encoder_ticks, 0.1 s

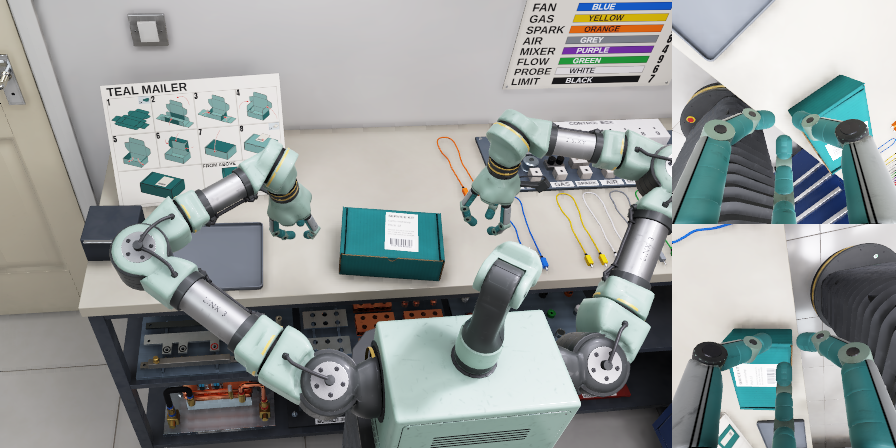R joints 124 37 -101 112 -98 109 77, 424 -160 1018, 3 -1 -100, -77 64 -3, 30, tips 0 -23 146, 20 11 147, -20 12 147. L joints 113 56 -93 116 -106 98 21, 464 228 980, 20 -21 -96, 96 -15 24, 21, tips 0 18 146, 16 -9 147, -16 -9 147. Torso joints 248. Base. Camera -453 302 1977, 68 -11 -73, -12 -99 4
3464,2471,895,3318,931,3284,2921,30,0,-23,146,20,11,147,-20,12,147,3328,2682,985,3365,837,3163,2282,21,0,18,146,16,-9,147,-16,-9,147,248,0,0,2048

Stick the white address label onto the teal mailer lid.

3509,2533,881,3340,936,3326,2862,30,0,-23,146,20,11,147,-20,11,147,3328,2682,985,3364,837,3163,2282,22,0,18,146,16,-9,147,-16,-9,147,248,0,0,2048
